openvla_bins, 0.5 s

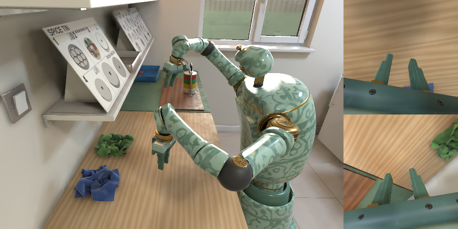R -15 -155 1132, -27 83 49, -63 23 -74, 33. L -33 189 846, -6 88 48, -42 41 -81, 32. Base. Camera 676, 2 -88 -47

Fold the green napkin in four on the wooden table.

92 185 136 140 78 100 77 106 108 161 132 96 123 74 128 128 128
